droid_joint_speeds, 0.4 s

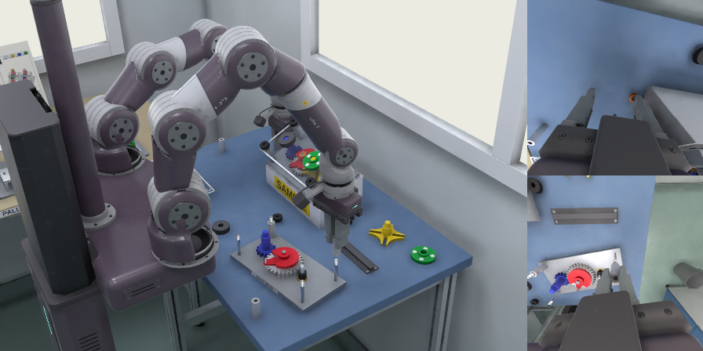R joints 14 6 33 109 0 31 -24, 370 -263 131, 1 0 -100, 17 -99 0, 17. L joints 7 51 21 64 1 44 -7, 559 246 34, 1 -1 -100, 0 -100 1, 69. Torso joints 665. Base. Camera -290 -1153 998, 41 74 -54, 86 -51 -4

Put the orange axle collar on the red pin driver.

[0.00, 0.00, 0.00, 0.00, 0.00, 0.00, 0.00, 1.00, 0.00, 0.04, 0.04, 0.01, 0.00, -0.09, -0.01, 0.27, 0.000, 0.000, 0.000, 0.000]
